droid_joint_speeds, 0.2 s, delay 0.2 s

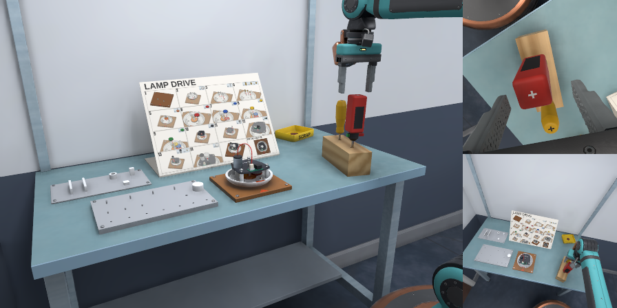R joints 43 -19 108 0 91 21, 354 -267 246, 1 0 -100, 90 44 1, 70. Base. Camera 369 840 410, 29 -90 -32, -95 -30 -3

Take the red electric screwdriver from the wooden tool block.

[0.01, 0.00, 0.20, 0.00, -0.20, -0.01, 0.36, 0.000, 0.000, 0.00]
